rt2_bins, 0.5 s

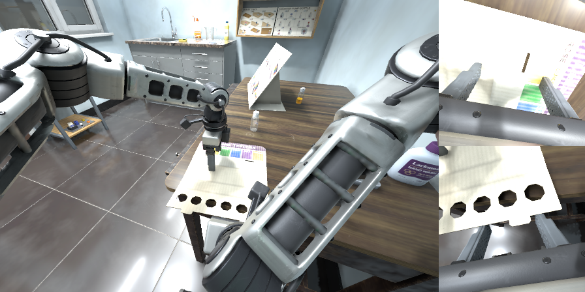R 293 -1 10, 61 -1 -80, -2 -100 0, 68. L 505 98 14, 0 0 -100, 100 -2 0, 90. Base. Camera 122 15 375, 77 14 -63, 18 -98 0

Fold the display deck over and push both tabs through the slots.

0 158 127 174 127 80 128 97 128 128 128 128 128 128 46 128 128 128
